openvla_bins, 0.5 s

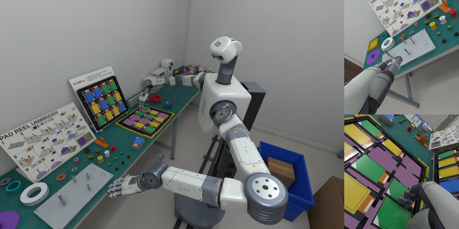R -261 -69 1548, -9 83 55, -45 46 -77, 54, tips 15 11 124, 24 80 125, 6 80 125, -10 43 56, -22 42 51. L -162 339 703, -7 83 55, 97 19 -16, 29, tips 56 -104 74, 27 -144 97, 4 -153 102, -18 -145 97, -40 -124 84. Base. Camera 854, 6 -83 -55

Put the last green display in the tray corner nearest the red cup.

129 138 136 128 129 129 104 128 128 128 128 128 128 128 128 128 128 128 128 128 128 128 128 128 128 128 128 128 76 128 128 128 128 128 128 128 128 128 128 128 128 128 128 128 128 128 128
